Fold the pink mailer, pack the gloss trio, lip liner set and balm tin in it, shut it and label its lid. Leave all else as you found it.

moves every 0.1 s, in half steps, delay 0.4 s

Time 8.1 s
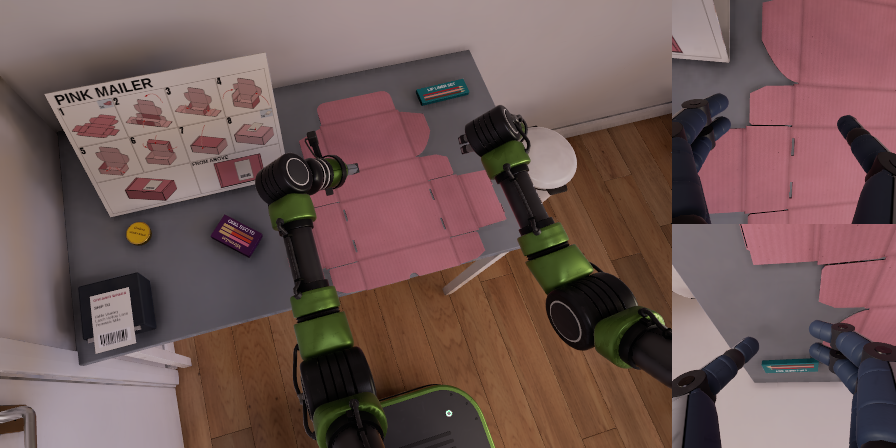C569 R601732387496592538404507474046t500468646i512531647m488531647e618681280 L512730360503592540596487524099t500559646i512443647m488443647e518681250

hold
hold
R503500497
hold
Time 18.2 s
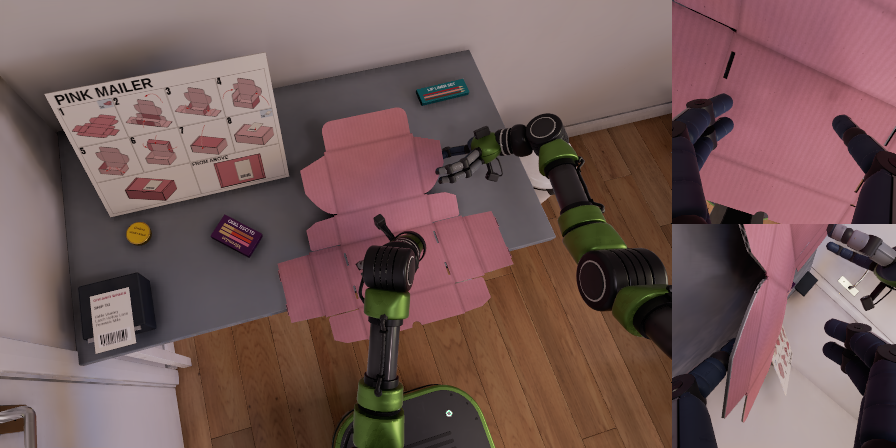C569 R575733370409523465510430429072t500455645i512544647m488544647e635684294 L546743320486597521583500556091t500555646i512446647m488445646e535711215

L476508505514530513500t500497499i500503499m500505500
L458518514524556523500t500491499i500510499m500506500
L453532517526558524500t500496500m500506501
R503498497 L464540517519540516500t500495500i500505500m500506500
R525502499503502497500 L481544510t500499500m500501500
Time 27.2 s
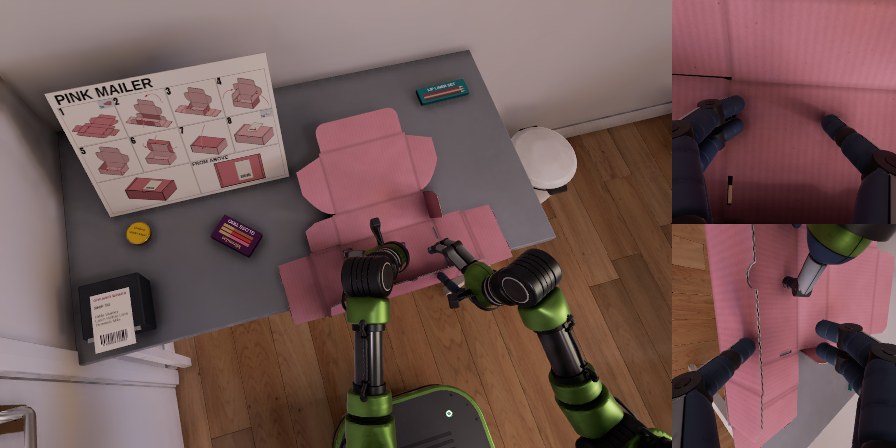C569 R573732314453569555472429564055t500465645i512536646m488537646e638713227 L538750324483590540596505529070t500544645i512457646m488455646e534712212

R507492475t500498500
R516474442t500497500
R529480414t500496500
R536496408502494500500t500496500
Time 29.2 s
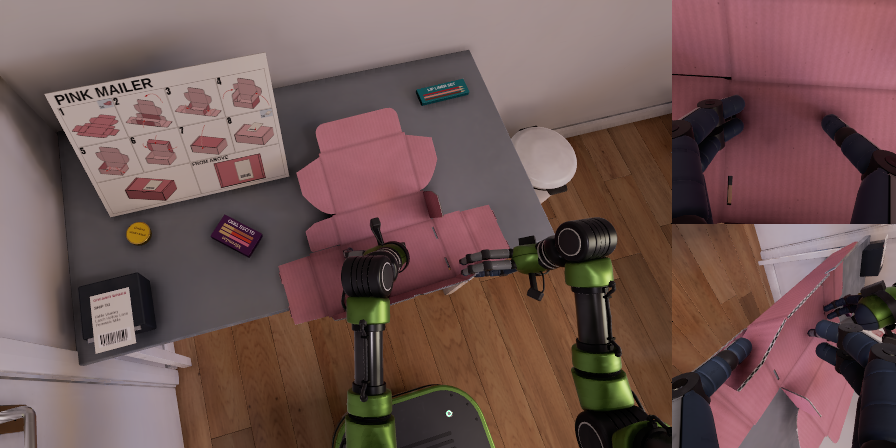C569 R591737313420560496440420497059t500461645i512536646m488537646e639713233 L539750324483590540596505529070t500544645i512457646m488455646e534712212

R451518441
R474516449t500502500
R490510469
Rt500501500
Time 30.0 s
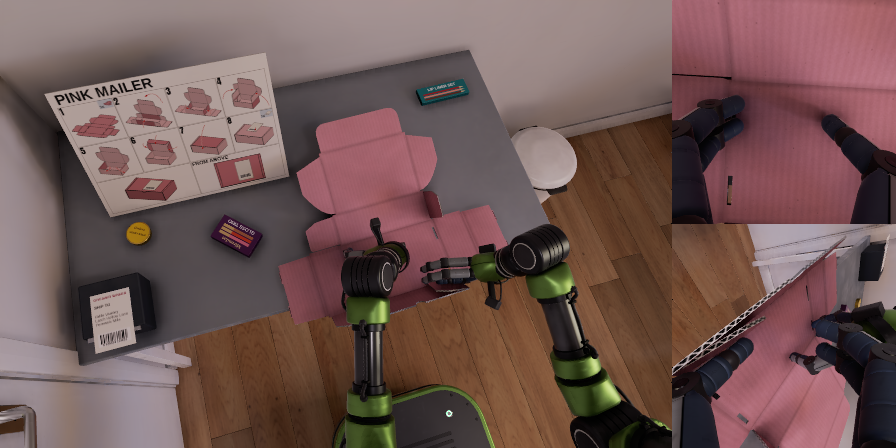C569 R572739307420560496440420497057t500463645i512536646m488537646e637713232 L539750324483590540596505529070t500544645i512457646m488455646e534712212

R585500533500516502500t500512499i500489500m500489500
R583488514501536506500t500512499i500488500m500488500
R571472503501568513500t500506499i500489500m500489500
R556458504502592519500t500504500i500496500m500495500
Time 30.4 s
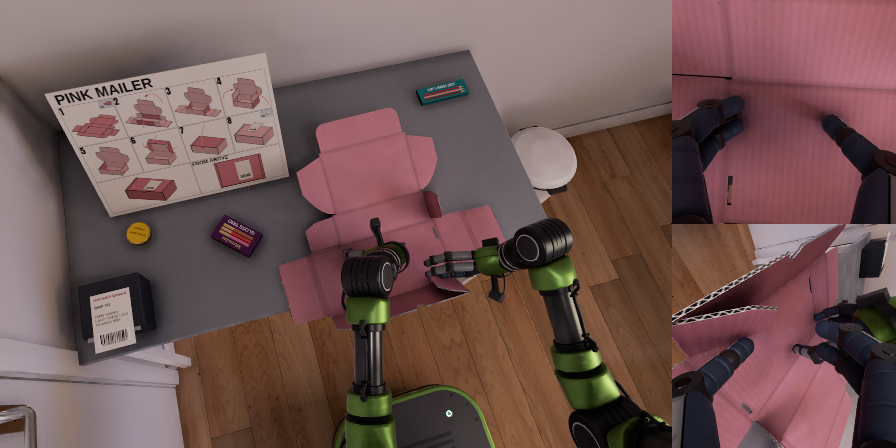C569 R575740313420560496440420497057t500463646i512536646m488537646e636713236 L538750324483590540596505529070t500544645i512457646m488455646e534712212

R544450505504610521500t500502500m500499500
R539446508503618523500t500509498i500495499m500495499
R535446509503620525500t500502500i500499500m500498500
R530448511502616527500t500508498i500493499m500493499
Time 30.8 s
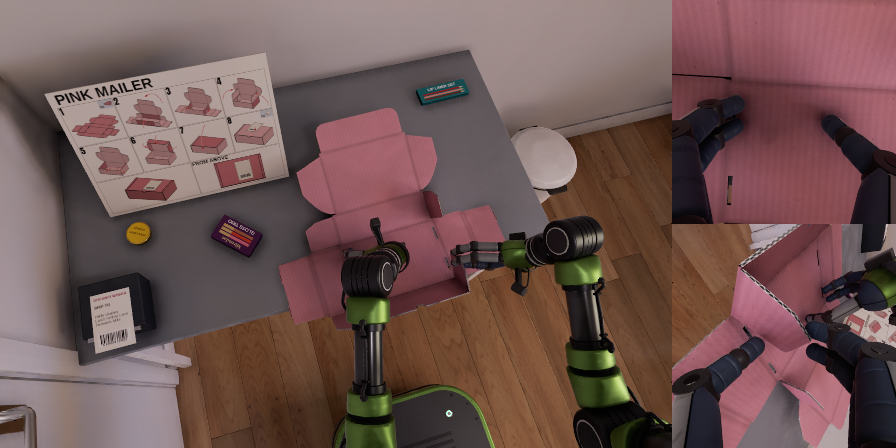C569 R589738317419558509443418506036t500474645i512526646m488526646e639713231 L539750324483590539596505529070t500544645i512457646m488455646e534712212

R516460514501606535500t500497502i500501501m500501501
R496472520499594543500t500496501
R472484535487590552500
R450488553469588561500m500501500
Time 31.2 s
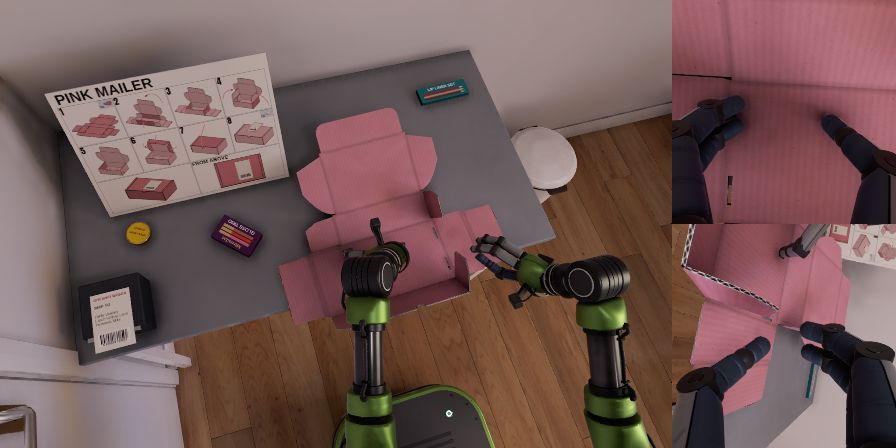C569 R596730320435548558467412535026t500479644i512522646m488522646e642713213 L538750324483590540596505529070t500544645i512457646m488455646e533712212

R436490570446586562500
R430492577428580558500
R446494562438558542500
R468494536460532524500
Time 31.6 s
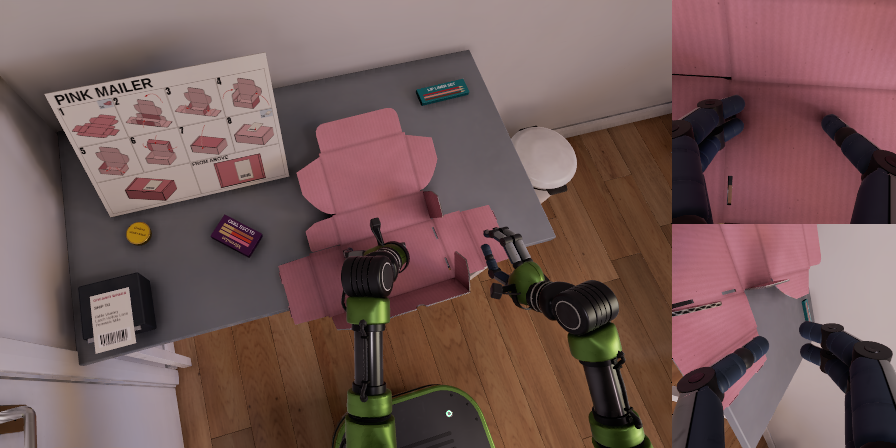C569 R597724324468538586509410543029t500477645i512522647m488523647e647711206 L539750324483590540596505529070t500544645i512457646m488455646e534712212

hold
hold
R500500498
hold
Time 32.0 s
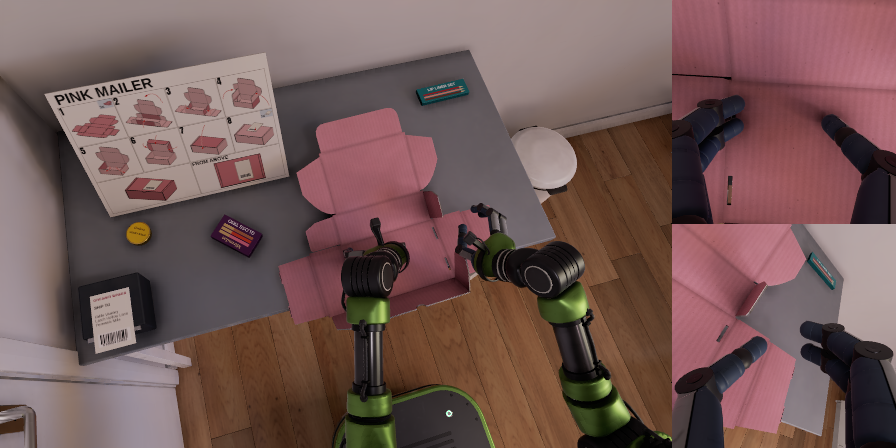C569 R588723335491559580557437553030t500476645i512523647m488523647e638713229 L538750324483590540596505529070t500544645i512457646m488455646e534712212

hold
hold
hold
R500502500
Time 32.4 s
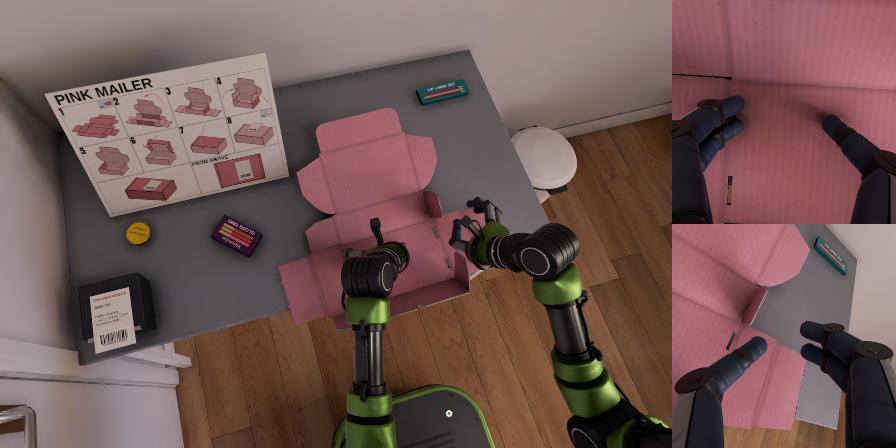C569 R586723337492565576563444554030t500476645i512523647m488523647e636713234 L538750324483590540596505529070t500544645i512457646m488455646e534712212

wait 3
R481500522467520511500
R463500547432540520500
R451498567405556523500
R453500568394560516500
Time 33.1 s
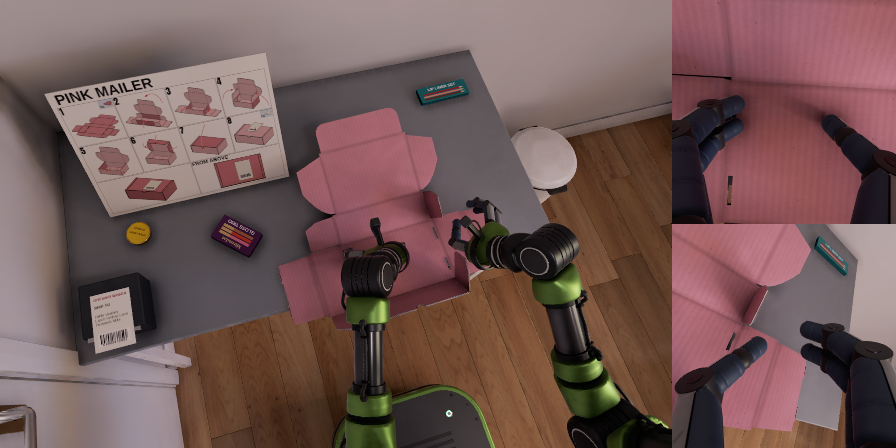C569 R586724337492565576563444554030t500476645i512523647m488523647e636713233 L538750324483590540596505529070t500544645i512457646m488455646e534712212

R463502558392560508500
R474502546397558503500
R485504534409552495500
R491504523424542492500
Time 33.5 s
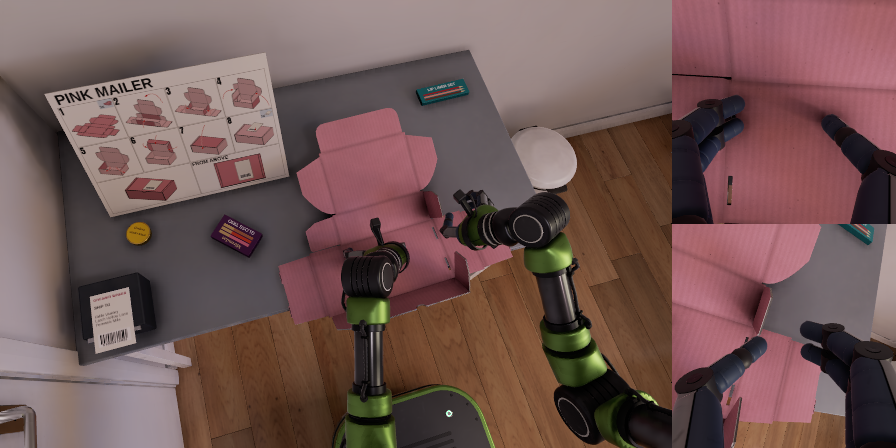C569 R582725342497583556576465555030t500476645i512523647m488523647e629710250 L538750324483590540596505529070t500544645i512457646m488455646e533712212

R496502511448526493500
hold
hold
hold
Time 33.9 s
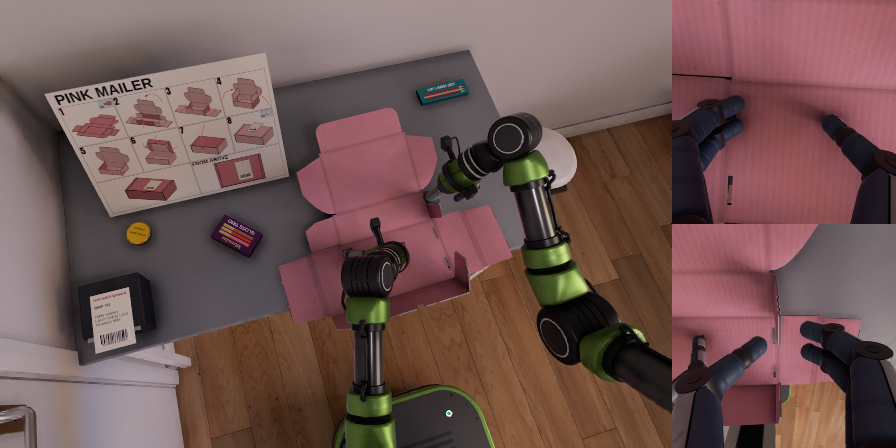C569 R577726349504600500592496538030t500476645i512523647m488523647e620694279 L538750324483590539596505529070t500544645i512457646m488455646e534712212

R500500500
hold
R499502504 L498518498 B499500500
R498502508 L497518503 B497500500
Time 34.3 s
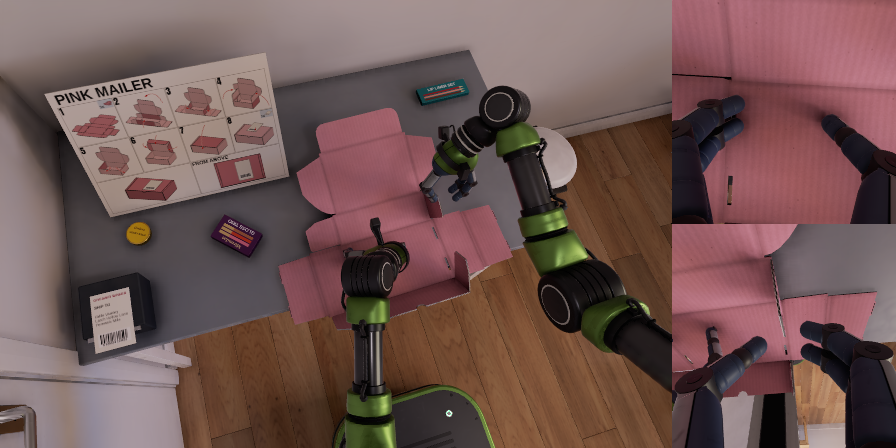C569 R576726350506597477596500527030t500476645i512523647m488523647e618687288 L538750324483590540596505529070t500544645i512457646m488455646e534712212

R495500515 L496518509 B493500500
R493498521 L492518517 B489500500
R493498525 L491518521 B487500499
R493498525 L492518519 B487500499
R493498525 L494518517 B489500500
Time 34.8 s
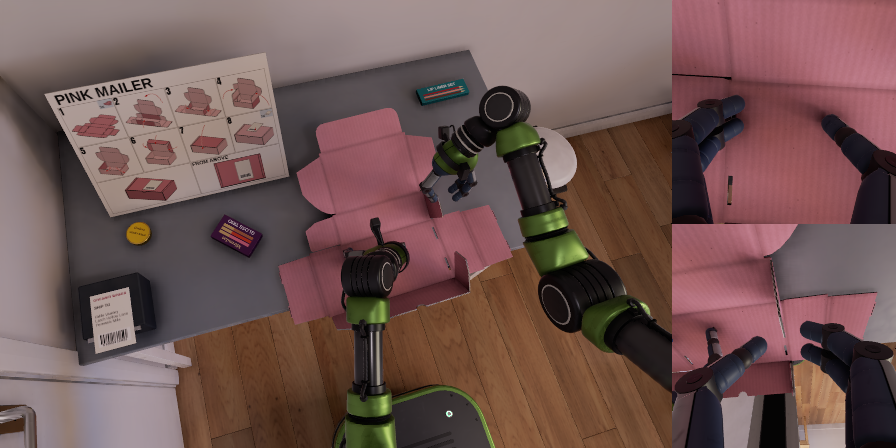C569 R576726350506597477596500527030t500476645i512523647m488523647e618686288 L538750324483590539596505529070t500544645i512457646m488455646e534712212

R493500521 L495518513 B491500500
R495500515
L498518500
hold
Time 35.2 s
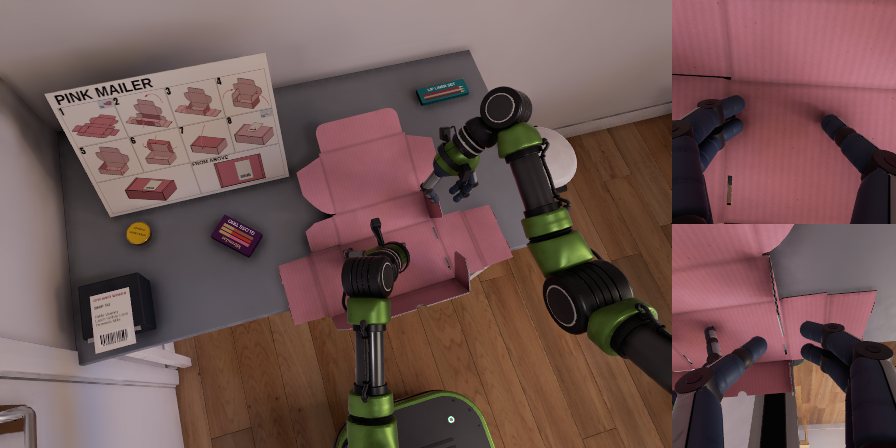C569 R577726350506597477596500527030t500476645i512523647m488523647e619683286 L539750324483590540596505529070t500543645i512457646m488455646e535711211

hold
hold
hold
L499508494
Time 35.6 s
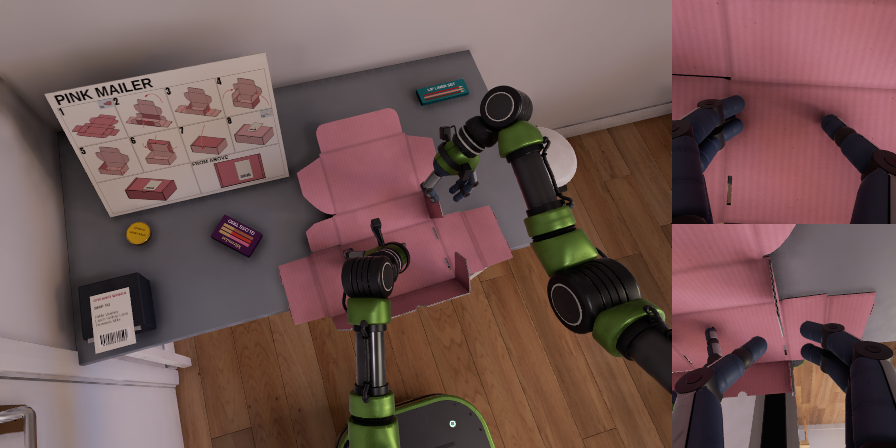C569 R577726350506597477596500527030t500476645i512523647m488523647e618679287 L539750324483590540596505528070t500543645i512457646m488455646e535710212

L501514488498502500500
L502516482
L505516478
hold
hold
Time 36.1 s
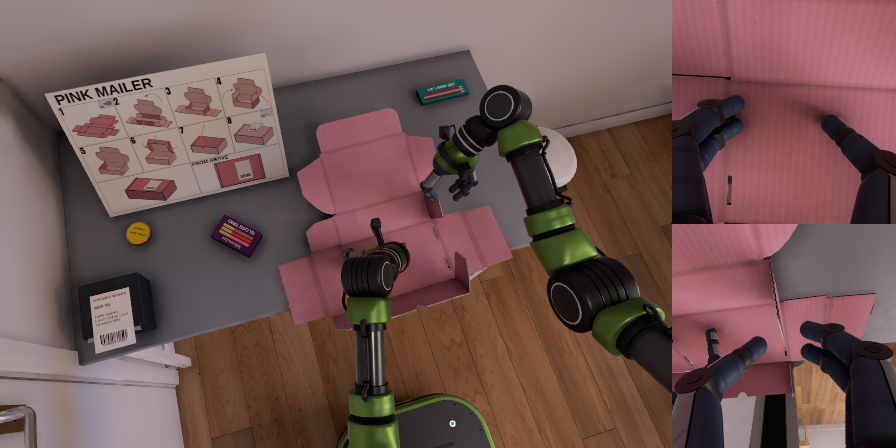C569 R577726351506597478596500527030t500476645i512523647m488523647e618679287 L539750324483590539596505528070t500543645i512457646m488455646e535710212

hold
hold
R498518502496498499500
R495538503494496499500
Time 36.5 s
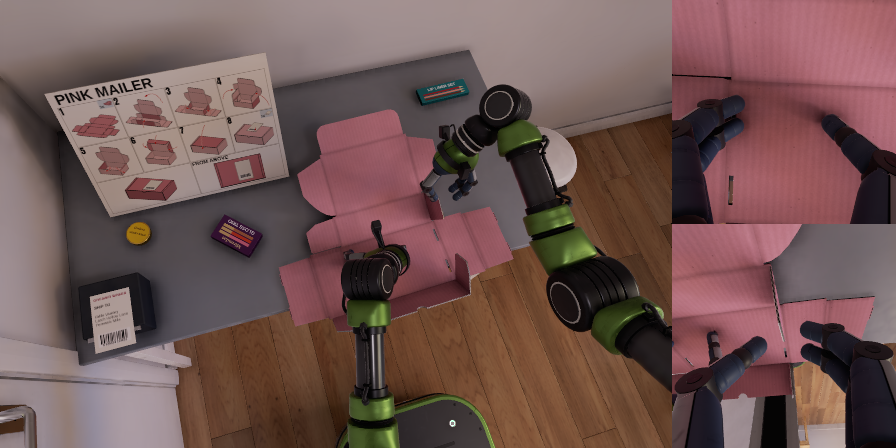C569 R577726351506597477596500527030t500476645i512523647m488523647e618680287 L539750323484590540596505527070t500544645i512457646m488455646e535711210

R495554505491494496500
R495556503493494496500t500504500i500495500m500496500
R495540503495496497500t500505500m500495500
Rt500505500i500494500m500495500
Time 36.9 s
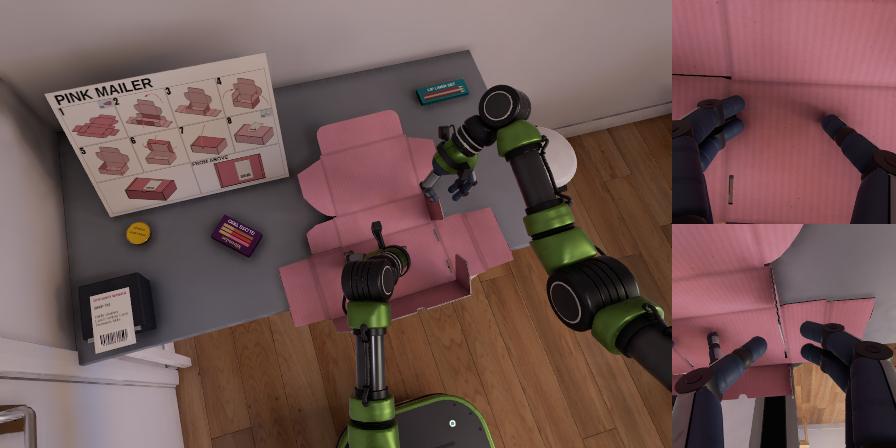C569 R576728351506597477596500528030t500476645i512523647m488523647e618679287 L539750323484590540596505527070t500544645i512457646m488455646e535711210

Rt500505500i500494500m500495500
Rt500505500i500494500m500495500
Rt500505500i500494500m500495500
Rt500505500i500494500m500495500
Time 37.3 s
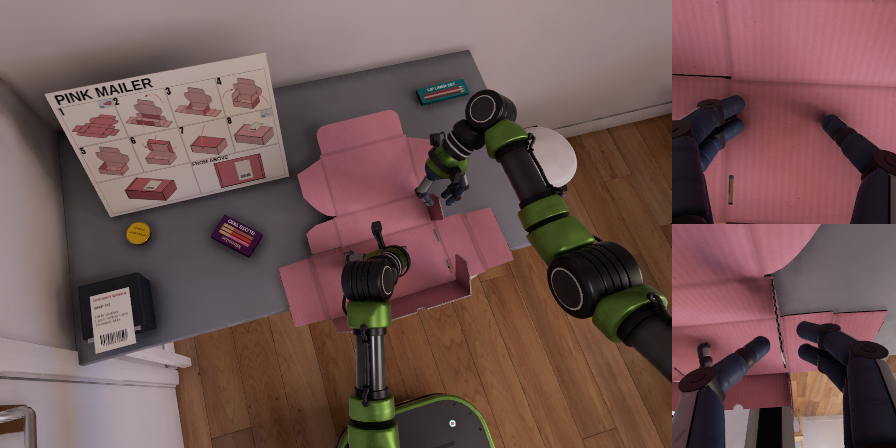C569 R576736352509596472595500531023t500479645i512519647m488519647e616673291 L539750323484590540596505527070t500544645i512457646m488455646e535711210

Rt500505500i500494500m500495500
Rt500505500i500494500m500495500
Rt500505500i500494500m500495500
Rt500505500m500494500
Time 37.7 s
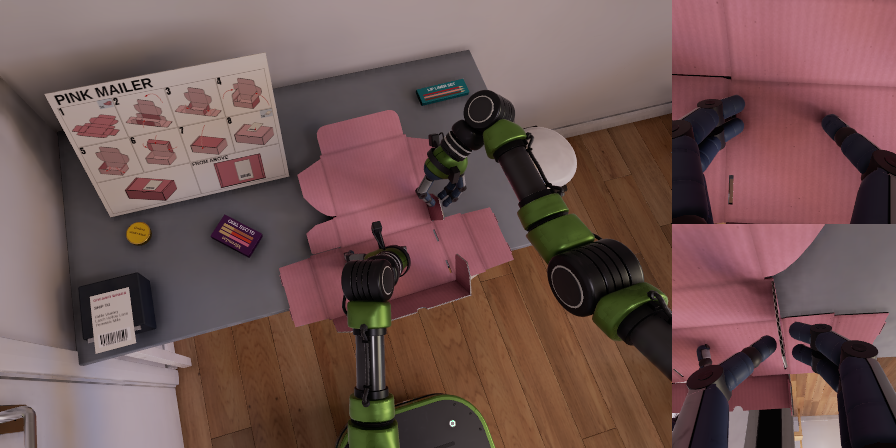C569 R576736352509596472595500531011t500485645i512513647m488514647e616672292 L539750323484590540596505527070t500544645i512457646m488455646e535711210

Rt500502499i500497499m500498499
Rt500505497i500495497m500496498
R499500496t500509495i500492495m500493496
Rt500510495i500491496
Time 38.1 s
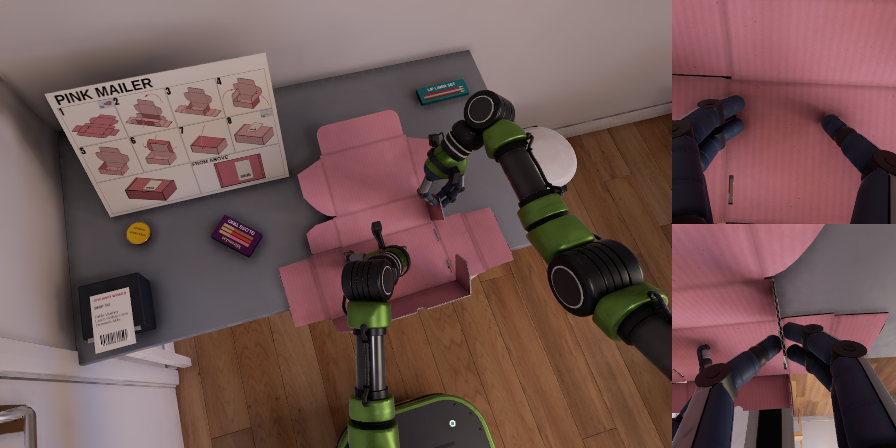C569 R576736352509596472595500531001t500490646i512507648m488509647e616672292 L539750323484590540596505527070t500544645i512457646m488455646e535711210

Rt500510495m500492496
R498498498t500510496m500493497
Ri500491496
hold
R498498498
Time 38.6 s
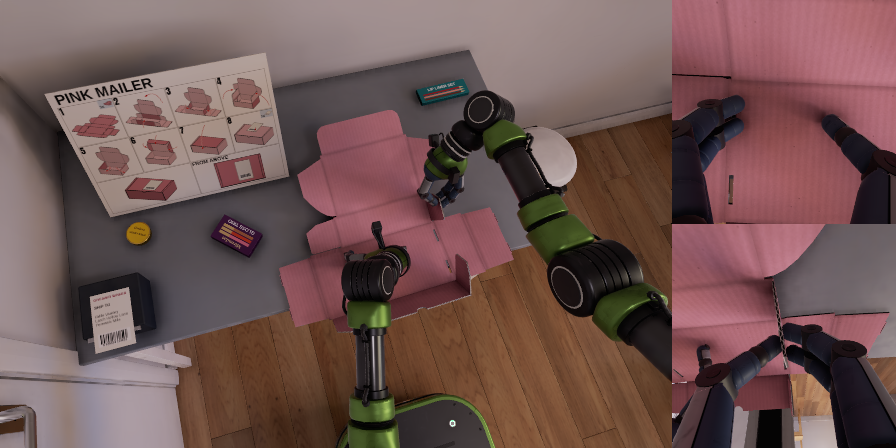C569 R576737352509596472595500531000t500491645i512506646m488507646e616673291 L539750323484590540596505527070t500544645i512457646m488455646e535711210

R498498498502500500500
R500496490513500505500
R504496480525500509500
R507494469534500511500
R510494461544500513500
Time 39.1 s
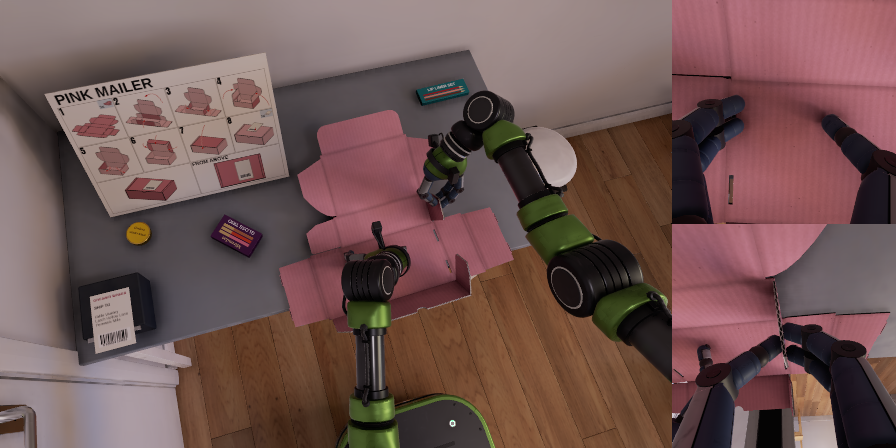C569 R575736352509596472595500531000t500491645i512506647m488507646e616673291 L539750323484590540596505527070t500544645i512457646m488455646e535711210

R512498453552500517500
R513502450557500518500
R513506448561498519500
R513512450561498519500
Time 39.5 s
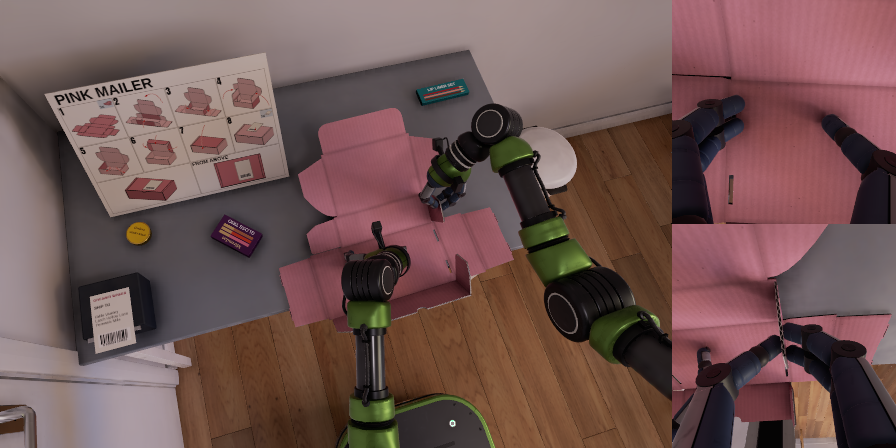C569 R576736349505599486595500531000t500491645i512506647m488507646e619683283 L539750323484590540596505527070t500544645i512457646m488455646e535711210

R512516452561500519500
R512522453561500521500
R512526453561500521500
R512530455561500519500
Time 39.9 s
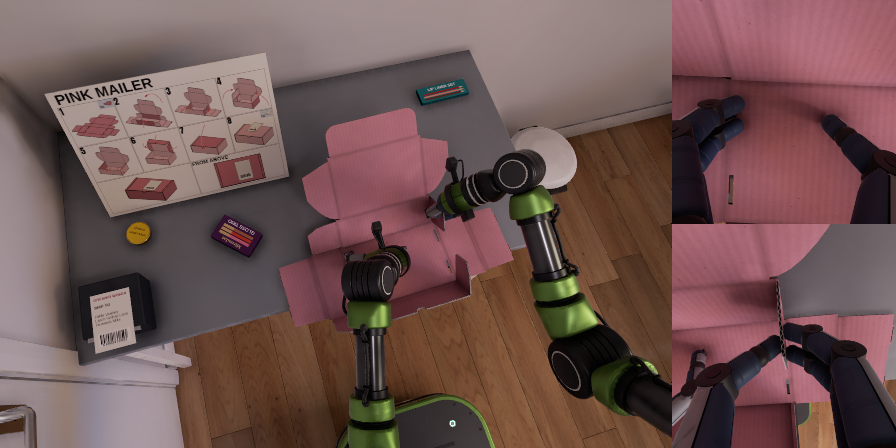C569 R577736343494598518595500531000t500491645i512506647m488507646e626701263 L539750323484590540596505527070t500544645i512457646m488455646e535711210

R511534459561500519500
R509538465555500518500
R508540471548500514500
R506534481533500509500
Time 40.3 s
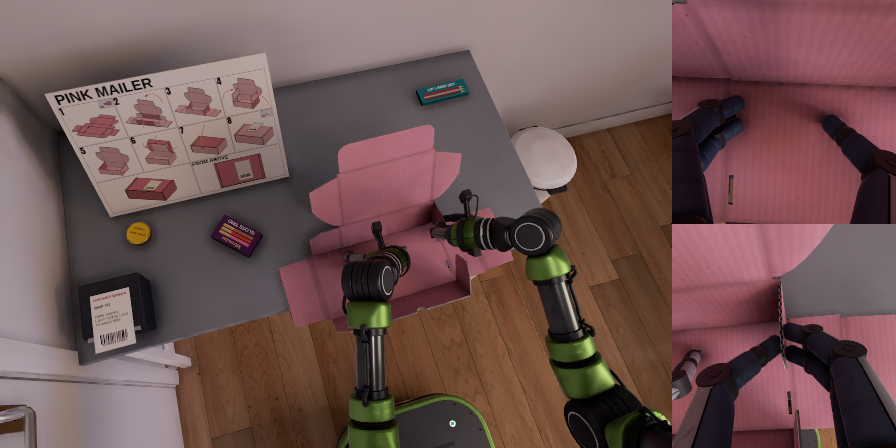C569 R579738336483585550595501531000t500491645i512507647m488507646e634711239 L539750323484590540596505527070t500544645i512457646m488455646e535711210

hold
L502516492496500499500
hold
R500510502
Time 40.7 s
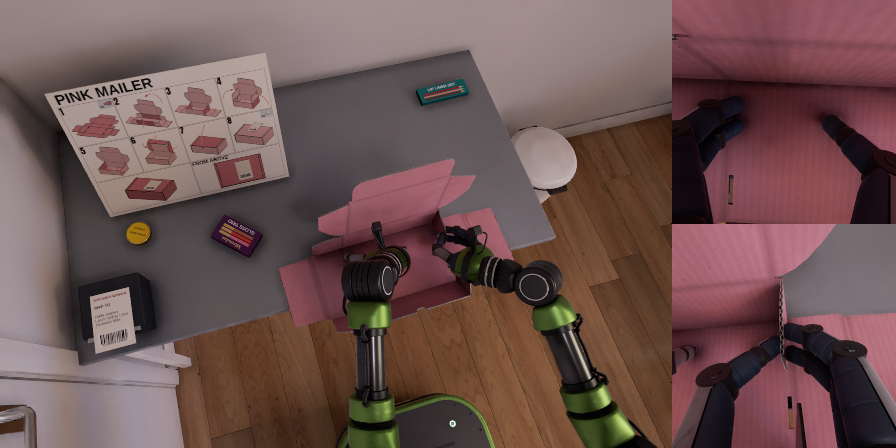C569 R580742331476564573595500531000t500491645i512507647m488506646e642713218 L539750323484590540596505527070t500544645i512457646m488455646e535710210

Ri500489495m500495498
L502500492498502502500
L502468490
L504440491509514516500
L506424491528536541500t500501500i500499500
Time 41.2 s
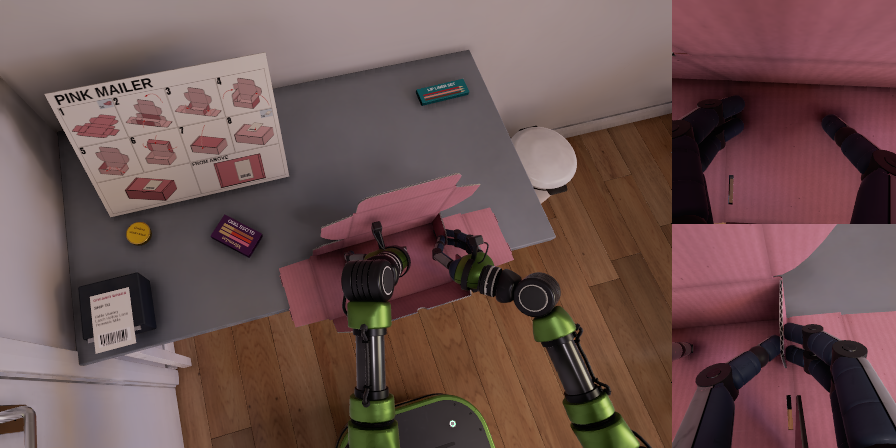C569 R581743330475560576595500531000t500491645i512507647m488506646e644713214 L539750323484590540596505527070t500544645i512457646m488455646e535710210

L509430488543560566500t500492500i500508500m500507500
L512442482552574583500t500488500i500512500m500512500
L512446482553582589500t500488500i500512500m500512500
L514450481552584591500t500488500i500512500m500512500
